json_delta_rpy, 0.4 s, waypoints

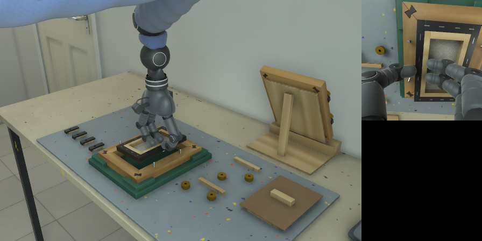R 727 -211 86, 1 -2 -100, 0 100 -2, 17, tips 0 -21 158, 15 18 160, -15 18 160. Base. Camera 154 -921 614, 61 66 -44, 73 -68 -1

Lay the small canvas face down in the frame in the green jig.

{"arm": {"position": {"x": -1.5, "y": 1.4, "z": -8.0}, "rotation": {"roll": -2.1, "pitch": 0.3, "yaw": -0.3}, "grip": 0.02, "thumb": {"thumb_x": 0.0, "thumb_y": 4.7, "thumb_z": -2.8}, "index": {"index_x": 0.0, "index_y": -3.6, "index_z": -2.2}, "middle": {"middle_x": 0.0, "middle_y": -6.7, "middle_z": -3.8}}, "base": {"forward": 0.1, "left": 0.0, "turn_left": 0.0}}
